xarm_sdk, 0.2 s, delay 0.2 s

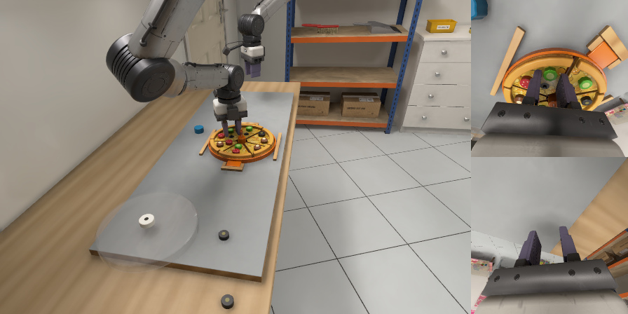R 208 -341 127, -1 0 -100, 64 -77 0, 35. L 201 -7 46, 0 0 -100, -87 -49 0, 29. Base. Camera -70 800 495, 26 -80 -54, -96 -27 -6
right.set_servo_cartesian([207.8, -341.1, 126.7, -179.8, 0.2, 40.1])
right.set_gripper_position(317)
left.set_servo_cartesian([201.3, -7.4, 46.3, -179.9, -0.3, -60.9])
left.set_gripper_position(259)
base.move(0.0, 0.0, 0.0)

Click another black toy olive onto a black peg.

right.set_servo_cartesian([207.7, -341.1, 126.4, -179.8, 0.2, 40.1])
left.set_servo_cartesian([201.3, -7.4, 54.3, -179.9, -0.3, -61.0])
left.set_gripper_position(231)
base.move(0.0, 0.1, 0.0)
